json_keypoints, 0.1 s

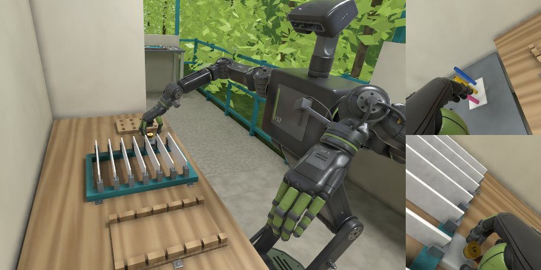R 449 -457 905, 0 1 -100, 100 1 0, 34, tips 15 24 124, 25 72 126, 7 75 126, -10 41 66, -22 39 60. L 349 338 1106, 0 0 -100, -97 -25 0, 96, tips 15 12 123, 21 -106 124, 4 -106 125, -13 -107 122, -28 -104 102. Base. Camera 667 614 1434, -36 -83 -43, -93 37 7
{"right": {"points": [448.4, -458.1, 1025.2, 421.5, -457.4, 905.2, 475.5, -457.0, 905.3], "thumb": [15.3, 24.2, 124.1], "index": [24.6, 71.9, 125.9], "middle": [6.9, 74.7, 126.1], "ring": [-10.3, 40.7, 65.8], "little": [-21.7, 39.0, 59.5]}, "left": {"points": [349.6, 338.5, 1226.1, 293.0, 324.0, 1106.3, 405.4, 352.9, 1105.9], "thumb": [15.0, 12.0, 123.1], "index": [21.1, -105.6, 124.2], "middle": [4.0, -106.2, 125.3], "ring": [-12.6, -106.9, 121.5], "little": [-28.1, -104.4, 102.2]}, "base": [0.0, 0.0, 0.000]}

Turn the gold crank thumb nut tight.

{"right": {"points": [473.4, -468.4, 1024.9, 448.0, -467.9, 905.0, 498.0, -467.7, 904.8], "thumb": [15.0, 24.0, 124.0], "index": [24.1, 70.1, 125.8], "middle": [5.7, 67.6, 124.3], "little": [-21.5, 39.1, 59.6]}, "left": {"points": [348.4, 337.9, 1226.6, 291.8, 323.4, 1106.8, 404.2, 352.4, 1106.4]}, "base": [0.0, -0.1, -0.001]}
